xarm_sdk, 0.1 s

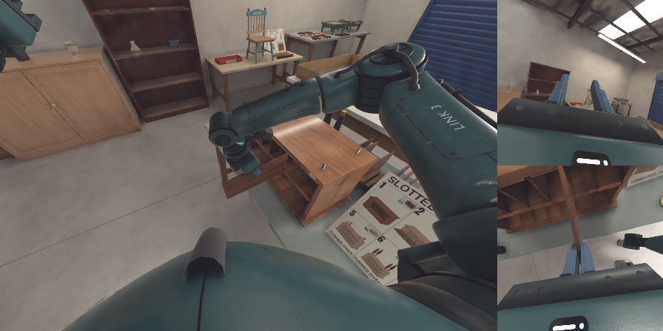R 450 -103 240, 12 -41 -90, -96 -29 0, 5. L 521 260 667, 89 -9 45, -10 -100 0, 42. Base. Head -11 47. Camera 108 -15 648, 67 -12 -73, -18 -98 0
right.set_servo_cartesian([449.9, -102.7, 239.8, 179.9, -25.4, -73.3])
right.set_gripper_position(40)
left.set_servo_cartesian([521.0, 259.7, 666.9, -0.4, -63.0, 174.9])
left.set_gripper_position(324)
base.move(0.0, 0.0, 0.0)
head.move(-10.6, 47.2)

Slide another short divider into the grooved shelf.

right.set_servo_cartesian([449.8, -102.7, 216.8, 180.1, -25.3, -73.3])
right.set_gripper_position(1)
left.set_servo_cartesian([521.1, 260.0, 667.4, -0.4, -62.9, 174.8])
base.move(0.1, 0.1, 0.0)
